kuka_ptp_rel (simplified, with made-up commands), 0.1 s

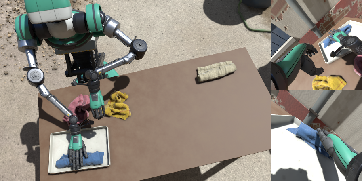R joints 83 -1 -114 40 13 -38 104, 755 7 800, 50 1 -87, 87 0 50, 30, tips 55 104 75, 27 144 97, 4 153 102, -18 145 98, -40 120 88. L joints 74 50 -60 116 40 -81 58, 561 147 985, 17 0 -99, -99 1 -17, 62, tips 15 -8 124, 21 -85 125, 4 -85 125, -13 -86 121, -27 -85 110. Torso joints 230. Base. Camera 1014 395 2154, -42 -1 -91, 12 99 -7

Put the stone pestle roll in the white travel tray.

R: PTP_REL {A1 -0.19, A2 -0.18, A3 0.00, A4 -0.46, A5 -0.10, A6 0.23, A7 0.04}
R: GRIP(30.4)
L: GRIP(61.5)
